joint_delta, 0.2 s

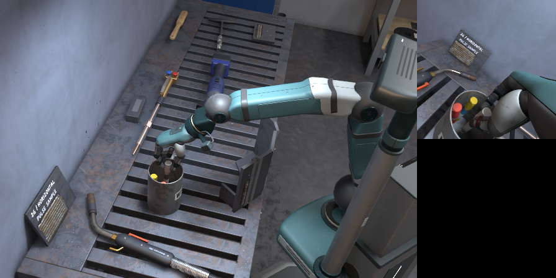R joints -55 7 100 35 12, 354 462 956, -8 10 -99, 70 72 1, 6, tips 16 32 124, 15 62 125, 7 44 68. Torso joints 411. Camera -428 943 1908, 58 -45 -67, -54 -84 10

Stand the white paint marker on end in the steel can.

R498510537453502494t500503499i501496499m500500499
